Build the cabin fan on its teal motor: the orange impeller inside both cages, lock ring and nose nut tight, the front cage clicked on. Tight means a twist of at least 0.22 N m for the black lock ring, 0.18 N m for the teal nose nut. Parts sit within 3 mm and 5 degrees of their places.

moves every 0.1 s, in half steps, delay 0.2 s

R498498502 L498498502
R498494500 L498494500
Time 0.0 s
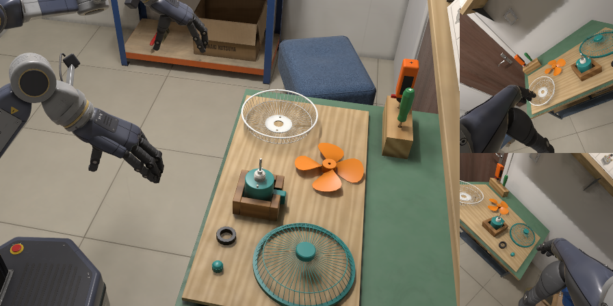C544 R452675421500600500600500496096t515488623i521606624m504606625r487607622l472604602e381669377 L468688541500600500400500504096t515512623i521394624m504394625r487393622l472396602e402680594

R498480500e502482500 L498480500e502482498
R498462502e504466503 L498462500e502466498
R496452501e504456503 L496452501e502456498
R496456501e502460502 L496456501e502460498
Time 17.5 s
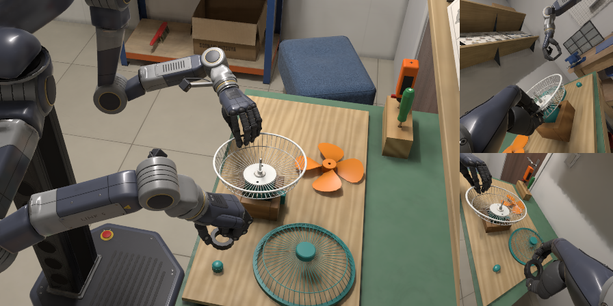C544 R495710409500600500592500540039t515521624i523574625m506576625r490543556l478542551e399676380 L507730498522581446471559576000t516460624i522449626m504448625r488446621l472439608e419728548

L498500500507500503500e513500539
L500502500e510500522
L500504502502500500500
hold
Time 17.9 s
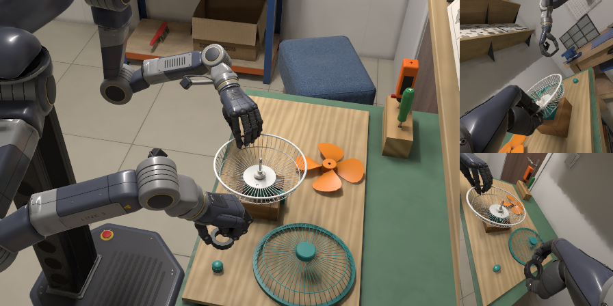C544 R495710409500600500592500540039t515521624i523574625m506576625r490543556l478542551e399676380 L507731498520585451470553579000t516460624i522449626m504448625r488446621l472439608e422728558

L498500502
hold
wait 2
R505500517500496500500 Lt503480492i498514494m501505498
R511502537500490500500 L497496504500502500500t500499500i500501500m500501500r500501500
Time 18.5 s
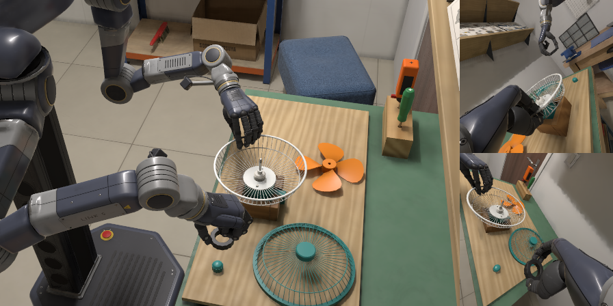C544 R495710409500600500592500540039t515521624i523574625m506576625r490543556l478542551e399676380 L507731498520585451469552579000t516460624i522449626m504448625r488446621l472439608e422728558

R517504558500486500500e537498499 L496482509t500501500i500499500m500499500r500498500l500498500
R524504576500482500500e549494499 L494466519t500502500i500498500m500497500r500497500l500497500
R528504587500478498500e562500506 L497450536504496503500t500502499i500494501m500496499r500495500l500495500
R531506595500476498500e571500509 L506444552509492506500t500507499i500489500m500492500r500492500l500492500
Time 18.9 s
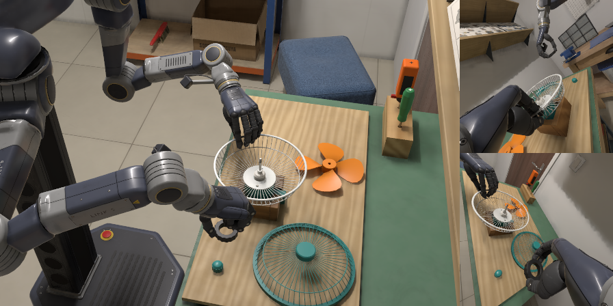C544 R499711418500600500588500547039t515521624i523574625m506576625r490543556l478542551e407676380 L507729498519585452470552580000t515463625i522447626m504447625r488445621l472438608e424728562

R530506597500476500500e575498512 L520454567516488511500t500515500i500481500m500487500r500484500l500487501
R533506596500476500500e580498519 L535468576524484515500t500512500m500487500r500490500
R533508596500474498500e581500525 L540474577527482517500i499490499r500493500l500495500
R533508594500474498500e580500531 L540474577527480517500t500502500i499497499m500496500l500501500
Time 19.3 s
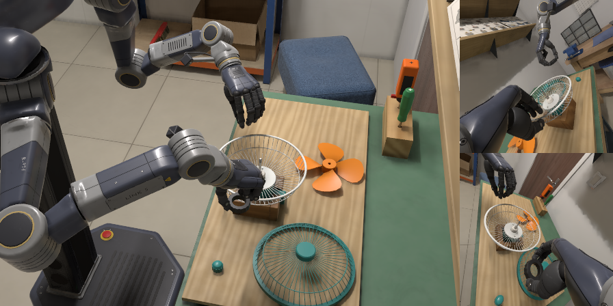C544 R505712439500600500578500563039t515521624i523574625m506576625r490543556l478542551e424675383 L510719511517591462461542582022t515473624i522435626m504436625r488433621l472426609e436723581

R531506593500476500500e580500538 L540474577526480515500l500504500
R529508595500476500500e579500543 L540474577526480515500
R530516591500476498500e572504548 L537476572526482515500
R527526582500478498500e562506548 L533480563522484512500
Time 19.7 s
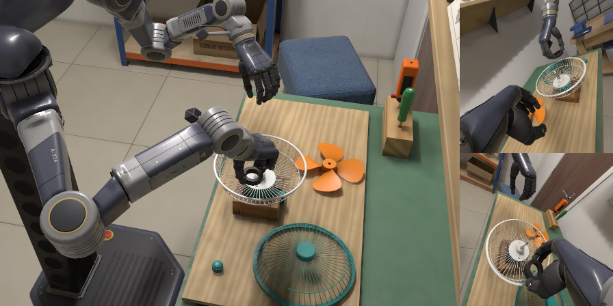C544 R513714460499600500564500577039t515521624i523574625m506576625r490543556l478542551e441675391 L519714529508598483445519581032t515477624i521429625m504430625r488429621l472426609e451711595

R515546552500486498500 L522486545517488509500
R505560519 L513490529511490506500
R498552502 L504492513
R496536497
